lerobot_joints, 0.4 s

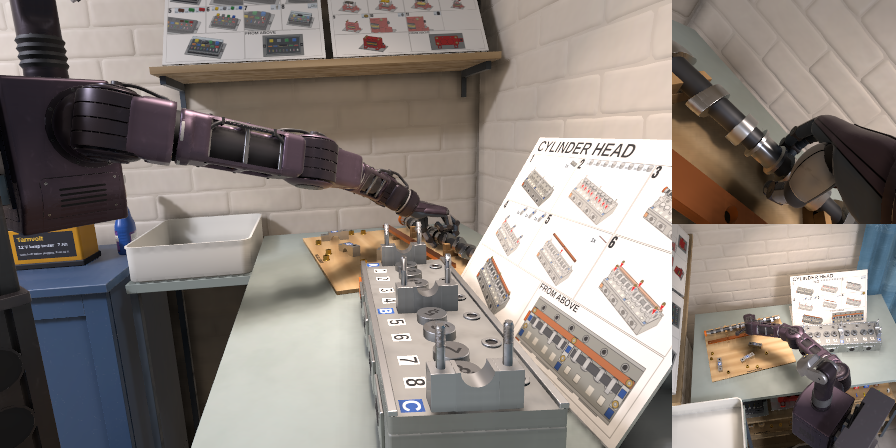R joints 75 27 -94 40 31 -51 80, 716 -337 30, 21 -24 -95, 76 -57 31, 31, tips 13 18 104, 20 59 105, 5 64 105, -8 34 55, -18 33 50. Torso joints 632. Base. Camera -203 -811 294, 74 64 -21, 65 -76 -5
{"j1.pos": 75.1, "j2.pos": 27.1, "j3.pos": -94.1, "j4.pos": 40.0, "j5.pos": 30.5, "j6.pos": -51.3, "j7.pos": 80.0, "grip.pos": 38, "thumb_x.pos": 12.9, "thumb_y.pos": 18.2, "thumb_z.pos": 104.3, "index_x.pos": 20.2, "index_y.pos": 59.1, "index_z.pos": 105.1, "middle_x.pos": 4.8, "middle_y.pos": 63.9, "middle_z.pos": 105.4, "ring_x.pos": -8.0, "ring_y.pos": 33.7, "ring_z.pos": 55.0, "little_x.pos": -17.8, "little_y.pos": 32.6, "little_z.pos": 49.8, "t1.pos": 632.4, "forward.pos": 0.0, "left.pos": 0.0, "turn_left.pos": 0.0}

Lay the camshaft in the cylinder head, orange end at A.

{"j1.pos": 75.1, "j2.pos": 27.0, "j3.pos": -94.1, "j4.pos": 39.9, "j5.pos": 30.5, "j6.pos": -51.2, "j7.pos": 80.0, "grip.pos": 29, "thumb_x.pos": 12.8, "thumb_y.pos": 21.6, "thumb_z.pos": 104.3, "index_x.pos": 20.2, "index_y.pos": 52.6, "index_z.pos": 105.1, "middle_x.pos": 4.8, "middle_y.pos": 64.3, "middle_z.pos": 104.7, "ring_x.pos": -8.1, "ring_y.pos": 33.8, "ring_z.pos": 54.5, "little_x.pos": -17.6, "little_y.pos": 32.7, "little_z.pos": 49.9, "t1.pos": 632.4, "forward.pos": 0.0, "left.pos": 0.0, "turn_left.pos": 0.0}
